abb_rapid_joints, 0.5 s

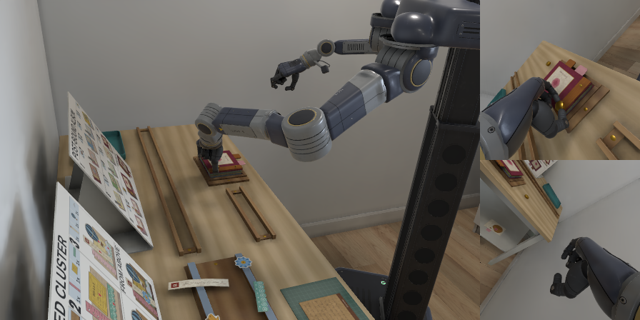R joints 105 75 -101 110 82 -33 -36, 436 -396 141, 33 -17 -93, 83 53 20, 20, tips 16 23 106, 17 72 107, 6 44 74, -10 40 66, -21 39 59. L joints 42 67 -93 66 102 -55 -60, 549 146 33, 1 0 -100, -29 96 0, 8, tips 19 -31 106, 18 -63 108, 7 -45 63, -11 -43 56, -22 -41 51. Torso joints 590. Base. Camera 235 1258 639, 19 -88 -44, -97 -23 4
T_ROB_R: MoveAbsJ [105.4,75.4,-101.3,109.9,81.7,-33.5,-35.7], vmax, fine, tool0;
T_ROB_R: g_MoveTo 19.9;
T_ROB_R: Set_thumb [16.3,22.8,106.4];
T_ROB_R: Set_index [16.7,71.8,107.4];
T_ROB_R: Set_middle [6.3,43.6,74.3];
T_ROB_R: Set_ring [-9.9,39.8,66.1];
T_ROB_R: Set_little [-21.2,39.2,59.1];
T_ROB_L: MoveAbsJ [42.1,67.1,-92.9,66.2,101.7,-55.0,-59.7], vmax, fine, tool0;
T_ROB_L: g_MoveTo 7.9;
T_ROB_L: Set_thumb [18.6,-30.8,106.2];
T_ROB_L: Set_index [17.7,-62.6,108.4];
T_ROB_L: Set_middle [6.5,-44.9,62.8];
T_ROB_L: Set_ring [-10.6,-42.6,56.1];
T_ROB_L: Set_little [-21.9,-41.4,51.3];
Set_torso [589.7];
Set_base [0.0,0.0,0.0];

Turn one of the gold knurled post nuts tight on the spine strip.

T_ROB_R: g_MoveTo 19.4;
T_ROB_R: Set_thumb [16.2,22.8,106.3];
T_ROB_R: Set_index [16.3,71.9,107.3];
T_ROB_R: Set_middle [6.3,43.5,73.8];
T_ROB_R: Set_ring [-9.9,39.8,65.7];
T_ROB_R: Set_little [-21.2,38.6,59.5];
T_ROB_L: MoveAbsJ [46.1,67.7,-97.1,74.4,91.9,-45.4,-36.4], vmax, fine, tool0;
T_ROB_L: g_MoveTo 13.9;
T_ROB_L: Set_thumb [18.4,-26.1,106.5];
T_ROB_L: Set_index [17.2,-67.0,108.5];
T_ROB_L: Set_ring [-10.8,-42.8,55.6];
T_ROB_L: Set_little [-21.4,-41.3,51.3];
Set_base [0.0,0.1,0.0];
